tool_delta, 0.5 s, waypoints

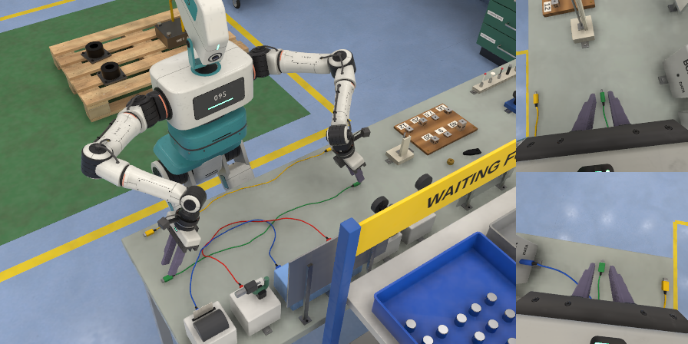R -283 1351 937, -35 91 -23, -54 0 84, 34. L 330 1355 1316, 36 91 21, 51 0 -86, 30. Base. Camera 1412, -1 71 70, 100 1 0

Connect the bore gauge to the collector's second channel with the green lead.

R503500506499500502500 L500500500 B500500500
